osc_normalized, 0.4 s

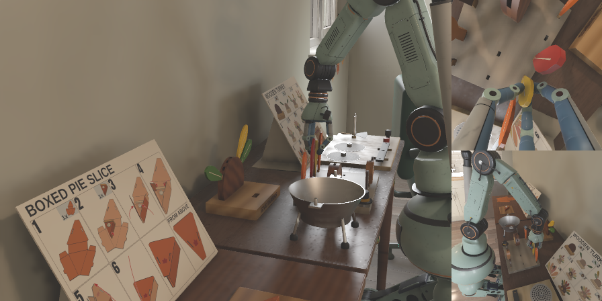R 308 -122 110, 0 17 -98, 100 3 0, 9, tips 0 -13 147, 11 7 147, -9 6 148. Base. Camera -39 1364 560, 39 -88 -28, -92 -39 -3

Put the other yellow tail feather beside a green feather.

[0.039, 0.021, 0.192, -0.005, 0.014, 0.007, 0.97, 0.000, 0.006, -0.007, -0.029, -0.017, -0.010, 0.002, 0.000, -0.010, 0.000, 0.000, 0.000]
